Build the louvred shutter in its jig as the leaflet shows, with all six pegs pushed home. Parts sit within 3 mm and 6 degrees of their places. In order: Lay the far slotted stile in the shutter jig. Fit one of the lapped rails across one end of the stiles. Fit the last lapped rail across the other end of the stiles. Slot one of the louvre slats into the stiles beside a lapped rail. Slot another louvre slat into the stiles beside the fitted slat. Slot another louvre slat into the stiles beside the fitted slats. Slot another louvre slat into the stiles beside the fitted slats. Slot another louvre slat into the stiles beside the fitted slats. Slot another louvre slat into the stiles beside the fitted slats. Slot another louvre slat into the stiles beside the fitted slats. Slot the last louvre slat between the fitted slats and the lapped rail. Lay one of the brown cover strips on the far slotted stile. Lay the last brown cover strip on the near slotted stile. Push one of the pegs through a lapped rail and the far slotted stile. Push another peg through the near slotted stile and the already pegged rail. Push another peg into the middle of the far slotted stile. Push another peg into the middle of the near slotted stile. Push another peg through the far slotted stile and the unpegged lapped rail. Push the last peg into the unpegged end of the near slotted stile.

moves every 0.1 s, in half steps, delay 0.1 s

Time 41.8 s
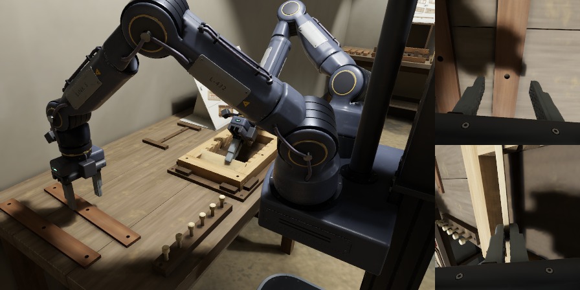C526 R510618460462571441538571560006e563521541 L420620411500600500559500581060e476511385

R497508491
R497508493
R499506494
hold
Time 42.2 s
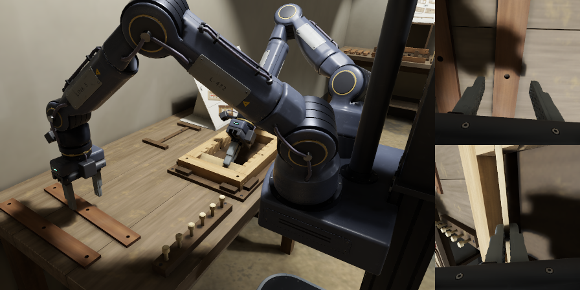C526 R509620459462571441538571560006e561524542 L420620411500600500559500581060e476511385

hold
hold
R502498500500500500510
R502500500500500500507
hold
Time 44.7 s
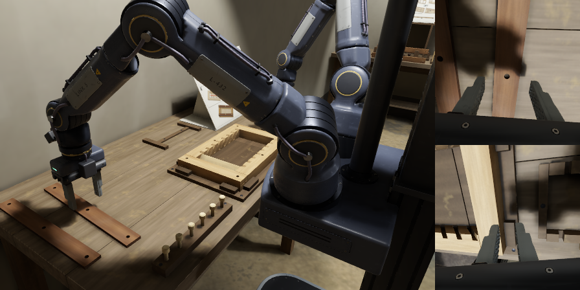C526 R558611525489598484553520582021e595485513 L421619411500600500559500581060e476511385

R569502593525498484500
R561500583523500486500
R544500560516500489500
R526500535511500494500
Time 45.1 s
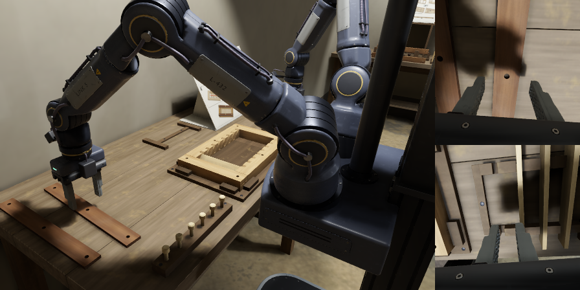C526 R570611541498600498554503584021e595484512 L421619411500600500559500581060e476511385

hold
R503500505
hold
hold
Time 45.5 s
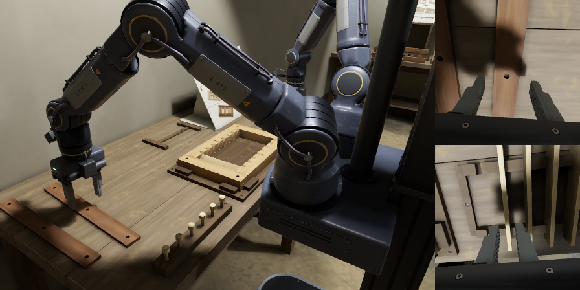C526 R572612543500600500554500584021e595484512 L421620411500600500559500581060e476511385

R502508500
R502520498
R502536498
R502546498
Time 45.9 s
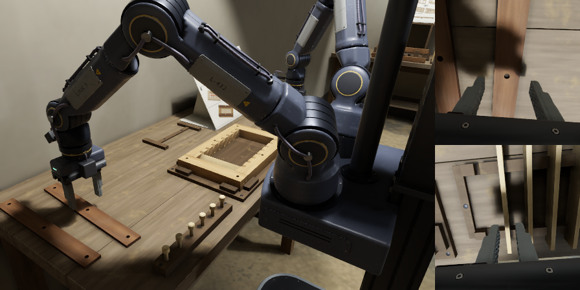C526 R572616543500600500554500584021e591486515 L421619411500600500559500581060e476511385

R502542498
R500528498
R500512498
hold
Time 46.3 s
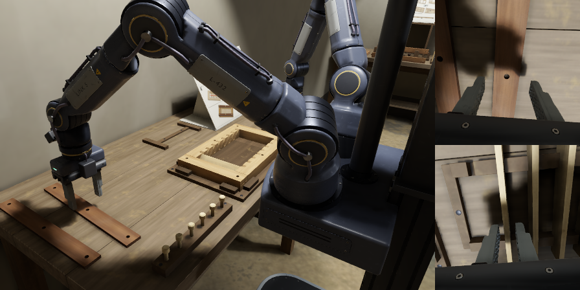C526 R572622542500600500554500584021e587490520 L421620411500600500559500581060e476511385

hold
R502500500500500500479
hold
hold
hold
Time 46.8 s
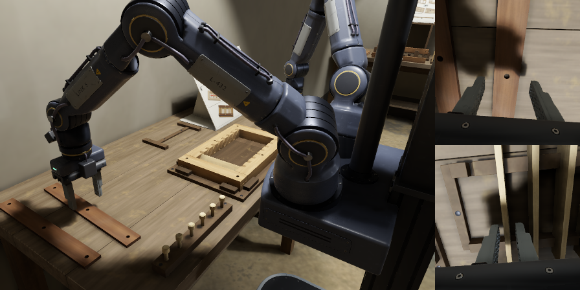C526 R572622543500600500554500584021e587490521 L421619411500600500559500581060e476511385

hold
hold
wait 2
R502496498
R502488498
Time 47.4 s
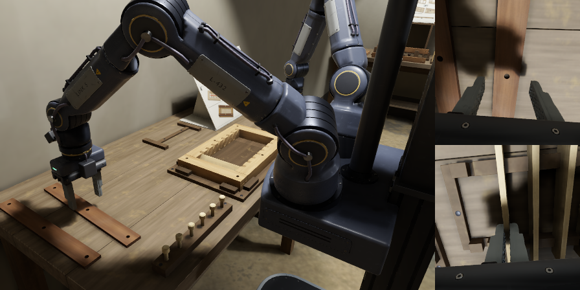C526 R572622543500600500554500584006e587490520 L421620411500600500559500581060e476511385

R502476498
R502460500
R499448496
R486442477498498502500
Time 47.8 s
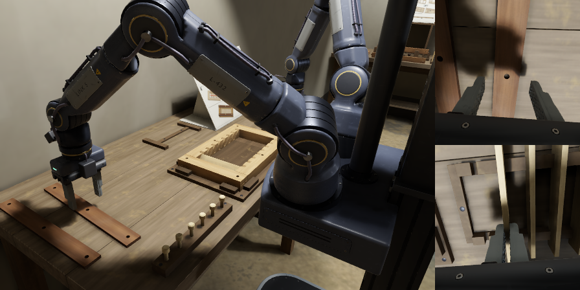C526 R572615542500600500554500584006e592486515 L421619411500600500559500581060e476511385

R467446454491500505500
R449464432484500509500
R439484417475500514500
R433496407471500517500
